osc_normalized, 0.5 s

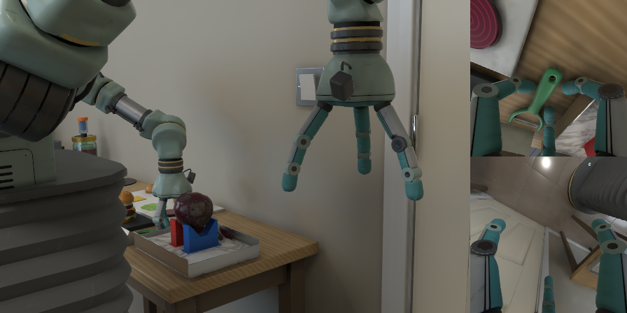R 396 -348 251, 0 0 -100, 0 100 0, 142, tips 0 -82 147, 71 41 147, -71 41 147. L 503 288 2, 0 0 -100, 83 -56 0, 45, tips 0 30 133, 28 -16 135, -26 -14 132. Base. Camera -84 -739 386, 60 78 -17, 79 -61 -3

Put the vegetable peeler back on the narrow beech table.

[-0.002, -0.003, 0.000, 0.000, 0.000, 0.000, -1.00, 0.000, 0.000, 0.000, 0.000, 0.000, 0.000, 0.000, 0.000, 0.000, 0.001, -0.001, 0.036, 0.000, 0.000, 0.000, 0.23, 0.000, 0.000, 0.000, 0.019, -0.008, 0.011, 0.000, 0.000, 0.000, 0.000, 0.000, 0.000]
